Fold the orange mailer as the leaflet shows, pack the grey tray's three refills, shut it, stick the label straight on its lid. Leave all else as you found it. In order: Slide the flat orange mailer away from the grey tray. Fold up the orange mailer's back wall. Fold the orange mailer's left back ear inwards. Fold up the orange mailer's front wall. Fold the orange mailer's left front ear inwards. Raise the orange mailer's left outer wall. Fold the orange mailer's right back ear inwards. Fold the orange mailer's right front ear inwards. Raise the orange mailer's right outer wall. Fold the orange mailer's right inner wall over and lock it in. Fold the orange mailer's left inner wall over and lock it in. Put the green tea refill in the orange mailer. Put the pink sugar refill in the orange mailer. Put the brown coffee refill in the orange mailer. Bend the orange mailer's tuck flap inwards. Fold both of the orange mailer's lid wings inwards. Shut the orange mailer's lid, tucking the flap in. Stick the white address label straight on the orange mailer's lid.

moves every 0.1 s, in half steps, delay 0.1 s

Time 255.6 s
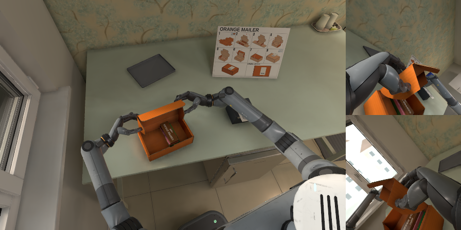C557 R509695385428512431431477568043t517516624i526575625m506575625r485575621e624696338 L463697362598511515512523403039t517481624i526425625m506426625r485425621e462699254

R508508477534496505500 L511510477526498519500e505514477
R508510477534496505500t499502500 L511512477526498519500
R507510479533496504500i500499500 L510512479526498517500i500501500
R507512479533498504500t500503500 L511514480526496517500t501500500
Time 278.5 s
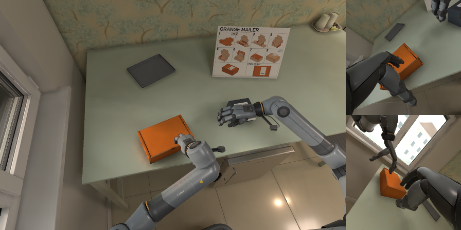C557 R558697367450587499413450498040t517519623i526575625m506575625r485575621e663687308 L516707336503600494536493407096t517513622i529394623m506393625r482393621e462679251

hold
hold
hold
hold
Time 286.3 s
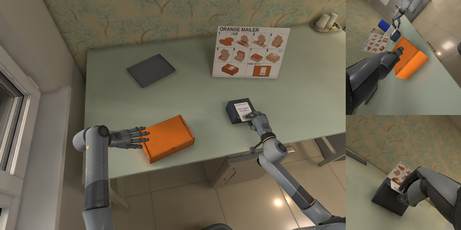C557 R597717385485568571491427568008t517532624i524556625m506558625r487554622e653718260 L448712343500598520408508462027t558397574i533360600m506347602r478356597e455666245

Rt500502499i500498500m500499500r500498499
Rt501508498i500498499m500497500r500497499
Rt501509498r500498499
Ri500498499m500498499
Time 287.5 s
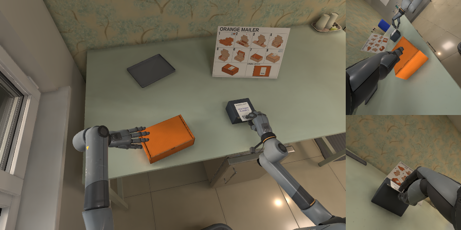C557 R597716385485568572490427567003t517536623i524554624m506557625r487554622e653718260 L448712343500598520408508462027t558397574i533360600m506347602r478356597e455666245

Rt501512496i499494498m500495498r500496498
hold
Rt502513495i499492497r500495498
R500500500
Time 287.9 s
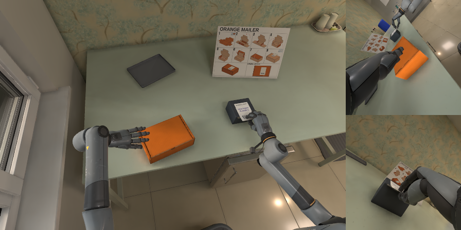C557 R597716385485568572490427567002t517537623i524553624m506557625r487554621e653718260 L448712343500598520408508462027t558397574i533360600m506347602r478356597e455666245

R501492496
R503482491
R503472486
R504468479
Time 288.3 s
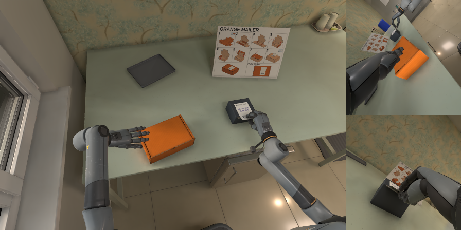C557 R597714385485568571490427568000t517540622i524553624m506555624r487552621e655718260 L448713344500598520408508462027t558397574i533360600m506347602r478356597e455666245

R504466479t501509497
R505458480i499492497m500496498e527488504
R504448479e531484505
R504442476t501508498e531484505
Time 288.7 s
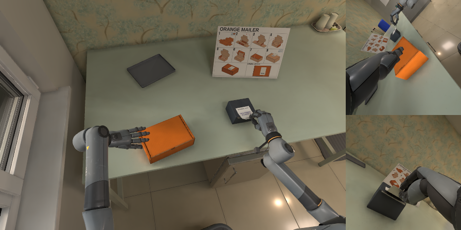C557 R598705380485568571491427568000t517541622i524552624m506554624r487549620e661715260 L448712343500598520408508462027t558397574i533360600m506347602r478356597e455666245

R505444474e526486505
R504464482
hold
hold
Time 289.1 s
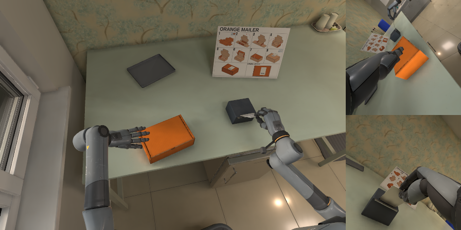C557 R599696375485568571491427568000t517541622i524552624m506554624r487549620e664713261 L448712343500598520408508462027t558397574i533360600m506347602r478356597e455666245

R500500503
R494498500
R460486489503496500500
R422474477506492503500
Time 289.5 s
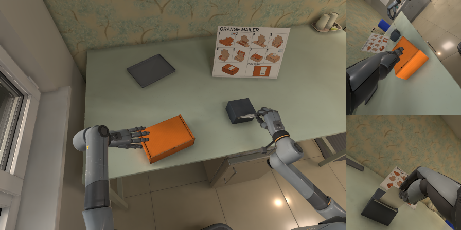C557 R598696376485568571490427568000t517541622i524552624m506554624r487549620e663714262 L448712344500598520408508462027t558397574i533360600m506347602r478356597e455666245

R399474477506490503500e454518533
R392484484506490503500e448518539
R391494491506490503500e441518537
R394498494504490504500t501509497i499491496e437516533
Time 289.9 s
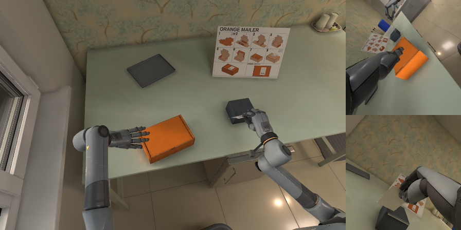C557 R577691371478565573487424564000t517541622i524552624m506554624r487549620e651718270 L448712344500598520408508462027t558397574i533360600m506347602r478356597e455666245

R395496493504490504500e437510530
R395496490506490503500e438508529
R394498489506490503500e437506528
R394500489506490503500e437504525
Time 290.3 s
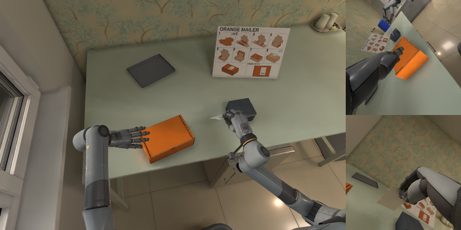C557 R554691369472562574485421560000t517541622i524552624m506554624r487549620e637720276 L448712344500598520408508462027t558397574i533360600m506347602r478356597e455666245

R394502486506490503500e441498526
R394506483506490503500e457488542
R398510481503492503500e464480557
R399510480501494501500e461472568
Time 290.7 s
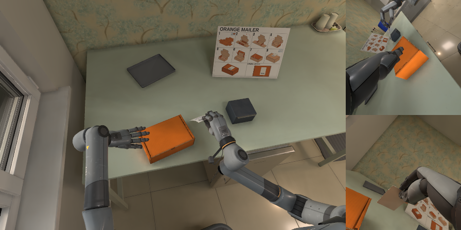C557 R531691366466558574483419556000t517541622i524552624m506554624r487549620e626718285 L448712344500598520408508462027t558397574i533360600m506347602r478356597e455666245

R397510480e453462574
R397510480e444454574
R397510480e436448569
R404510481500500500500e431452548
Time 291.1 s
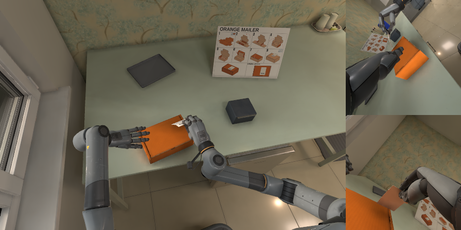C557 R508694362465558574482418555000t517541622i524552624m506554624r487549620e614708300 L448712344500598520408508462027t558397574i533360600m506347602r478356597e455666245

R442504488
R480500495
R501500499
hold
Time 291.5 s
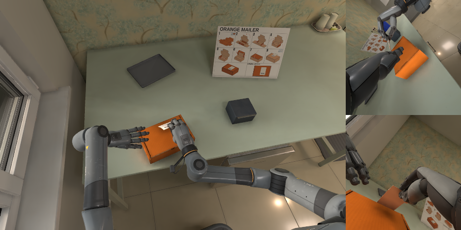C557 R497695359465558574482418555000t517541622i524552624m506554624r487549620e607705302 L448713344500598520408508462027t558397574i533360600m506347602r478356597e455666245

hold
hold
hold
R500500500
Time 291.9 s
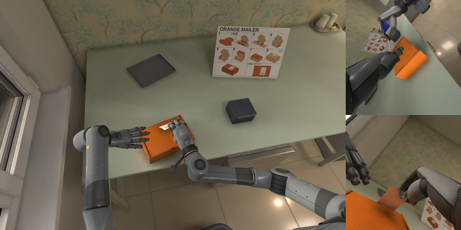C557 R498695359465558574482419555000t517541622i524552624m506554624r487549620e607705302 L448712344500598520408508462027t558397574i533360600m506347602r478356597e455666245

R501500501
hold
hold
hold
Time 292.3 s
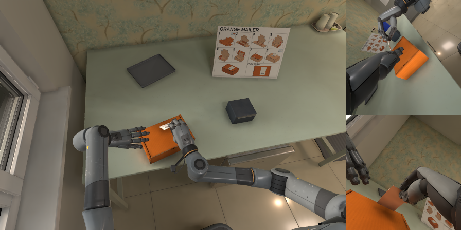C557 R498695360465558574482419555000t517541622i524552624m506554624r487549620e607705302 L448712344500598520408508462027t558397574i533360600m506347602r478356597e455666245

R497506500500498500500
R496512501501494499500
R499518501
R501520499
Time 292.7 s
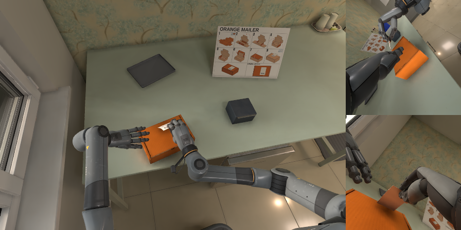C557 R497697360463557573480418554000t517541622i524552624m506554624r487549620e608705302 L448712344500598520408508462027t558397574i533360600m506347602r478356597e455666245

R504520493
R505516486
R507516484
R507516487
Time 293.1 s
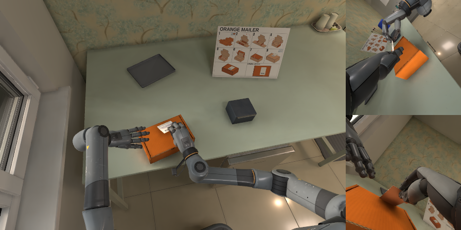C557 R498701358463557573480418554000t517541622i524552624m506554624r487549620e610706301 L448712344500598520408508462027t558397574i533360600m506347602r478356597e455666245

R504510493
hold
hold
R503510494500502500500 L526506528
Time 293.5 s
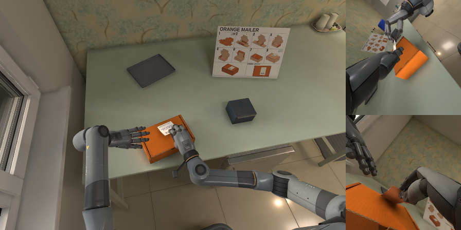C557 R499703357463557573480418554000t517541622i524552624m506554624r487549620e610707300 L448712344500598520408508462027t558397574i533360600m506347602r478356597e455666245

R506520489500504500500 L552510556
R507526487 L565514571
R506526491 L566516570500500500500e530502558
R506528494 L567528560
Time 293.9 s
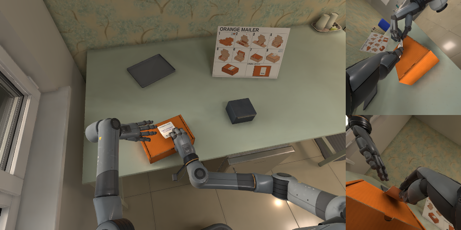C557 R500707355464557574481418555000t517541622i524552624m506554624r487549620e611709298 L460715357500598520408508462027t558397574i533360600m506347602r478356597e460668257

R504526493 L561536546
R501516493 L537540522
L513536507
L501530499
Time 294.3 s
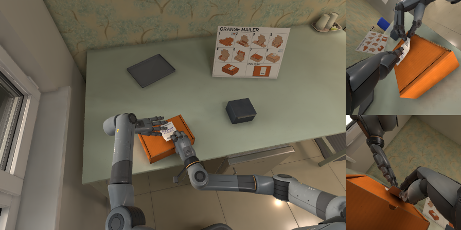C557 R500711354464557574481418555000t517541622i524552624m506554624r487549620e612709297 L469723363500598520408508462027t558397574i533360600m506347602r478356597e465671262

L499518499
Rt502508497i499490496 L499516499
L499516499i500498497
Li500498497
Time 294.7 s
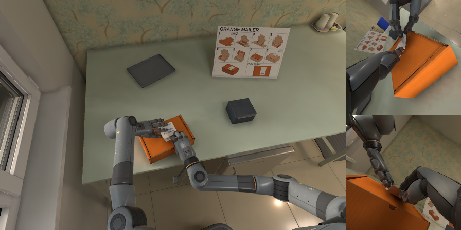C557 R500711353464557574481418554000t517540622i524552624m506554624r487549620e611709297 L468726363501598521408509462028t558397574i533358597m506347601r478356597e466672262

L500510500
Li500499498
Li500503502
Rt502507498i499493497m500498499 Li500500498
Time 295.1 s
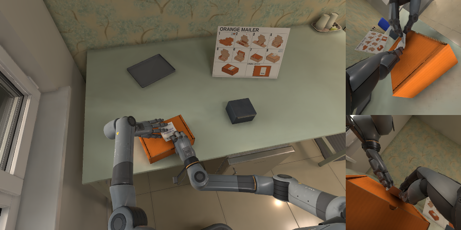C557 R500711353464557574481418554000t517540622i524552624m506554624r487549620e611709297 L468727363501598521408510462028t558397574i533357597m506346601r478356597e466672262

Rt501502499i500498499m500499500 Li500500497
R499498501t500499500i500501500m500501500r500501500 Lm500501501
R499496501t500499500i500501500r500502500 Li500502499
R500496500t500498500i500502500m500502500r500503500 L501504499m500502502
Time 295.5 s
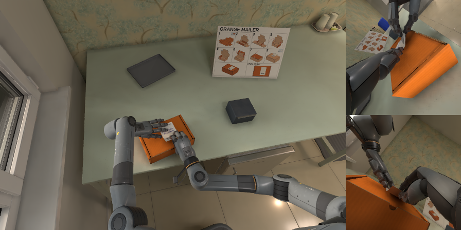C557 R500711354464557574481418554000t517539622i524553624m506554624r487550620e611709298 L468727363501598521408509462029t558397574i533357593m506346600r478356597e466673262

Rt500497500i500503500m500503500r500503500 L503502491i500501500
R501500501t500493500i501508500m500507500r499508500 L507502484m500502503
Rt500489501i501510501m500509501r499509500 L508504480i500500501m500503503
Rt500488501i501509501r499510501 L510504479
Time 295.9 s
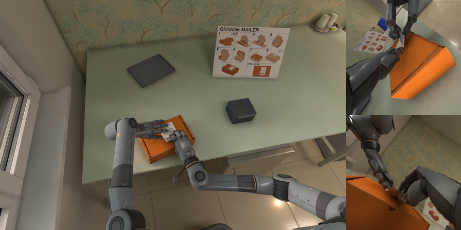C557 R500710354464557574481418555012t517532623i525560624m506561624r486557620e611709298 L470727361501598521408509461029t558397574i533357593m506346600r478356597e464673259

Rt500490501r499508501 L507502484
Rt500493500m500502500 Li500501502m500503504
R504500493t500496500 Li500501502m500503504
R505500486e506502500 Li500501503
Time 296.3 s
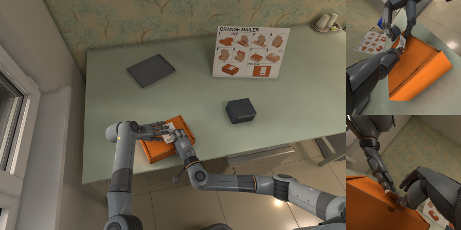C557 R500710353464557574481418555027t517522623i525565625m506565624r486565621e612709297 L471727359501598521408509461029t558397574i533356594m506347601r478356597e463674257

R508500480t500501500e507502498
R508496477t500502500e508506494
R514494469t500503500e513510490 Li500503504
R519490463499500499500t500498500i500505500m500505500r500505500e520512488
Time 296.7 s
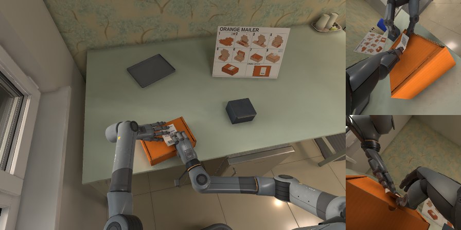C557 R502710349465557574481418554026t517522624i525565625m506565624r486565621e614710297 L471727359501598521408509462029t558397574i533356595m506347601r478356597e463674257

R524486478493490493500t500492500i501511500m500510500r499511500 L501500493
R527484498487480490500t500485499i501515500m500515500r499512501 L504498484m500504504
R533486512484474487500t499485499r499511500 L511498474
R531486517484474485500t499488499 L515500467e478496462
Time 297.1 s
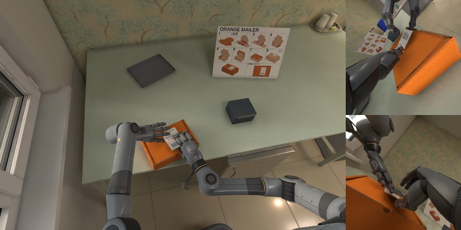C557 R508708347460565565469424557052t517510623i526579625m506579625r485578621e623711298 L472726356501598521408509462027t558397574i533358597m506349603r478356597e461674253

R528486517484474485500t499493499 L517502463i500502502m500502502
R529484519486474486500t499494499i500504500m500504500r500505500 L514504463m500501501
R537480539486476486500t500490499i501509500m500509500r499509500e559456546 L508506474499502501500m500500501
R550472563486478486500t499485498i501514500m500514500r499514500e566436556 L504508487i500501501
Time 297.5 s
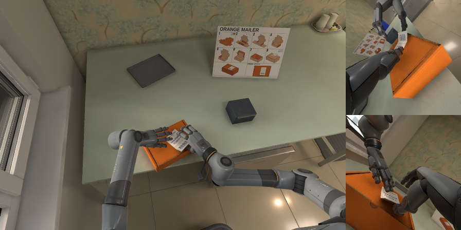C557 R514705351457576549450435557068t518501622i527584625m506585625r484585621e635705305 L475726350501598521408509462027t558397574i533358597m506348602r478356597e458674246

R559468577486478486500t498483498i502517500m500516500r499516500e570422557 L503508497
R562468580487478487500t498482495i502517498m500517500r499514500e567412554 Lm500501501
R559468577487478487500t499495500m500512500e563400550 L497484497
R550470569487480487500t500502502r499506500 L489460492
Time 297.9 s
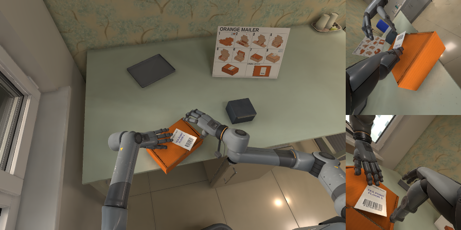C557 R526699367458584535435446553096t517481619i529605624m506605625r482602621e649686317 L475726349501598521408509462027t558397574i533358597m506348603r478356597e457674245

R530480543491488492500t500506503r500505500 L464450485i500501500
R513492515 L442456477i500499499m500499499
L432462473i500498498m500499498
L432464473
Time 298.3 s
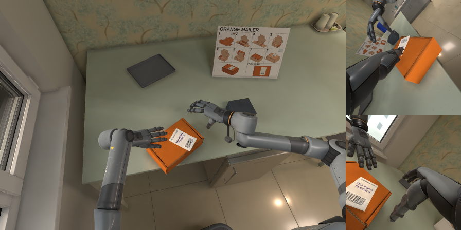C557 R530696372460587529430450551096t517487622i529606623m506607625r482607621e652677320 L465716345500598520408508462027t558397574i533358597m506348602r478356597e455669242

L432466473
L432466475
L433466477
L439466477e493474496
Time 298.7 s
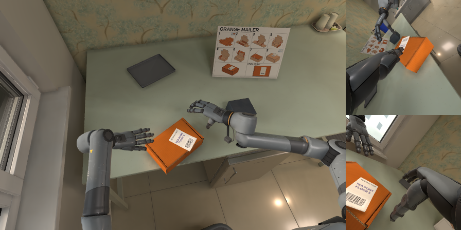C557 R530696372460587530430450551096t517487622i529606623m506607625r482607621e652677320 L450709339500598520408508462028t558397574i533357596m506347601r478356597e453665240

L460478484
hold
hold
hold
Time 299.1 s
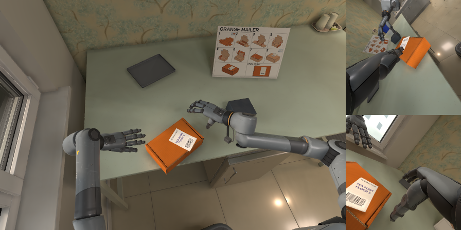C557 R530696372460587530430450551096t517487622i529606623m506607625r482607621e652678320 L445706337500598520408508462028t558397574i533357596m506347601r478356597e452663240

hold
hold
L501500501
hold
hold
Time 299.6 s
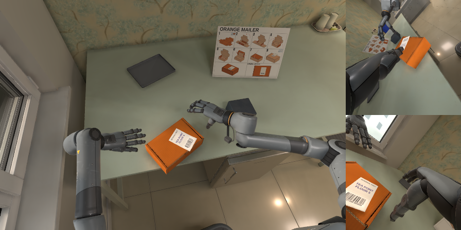C557 R530696372460587530430450551096t517487622i529606623m506607625r482607621e652678320 L445706338500598520408508462028t558397574i533357596m506347601r478356597e452663240

hold
R500508469504504504500t500508502i499490502m500495500r501494500
R498516439510508510500t500513502i498484502m500489500r501489500
R496522424511510511500t500514502i499485501m500488500r501488500
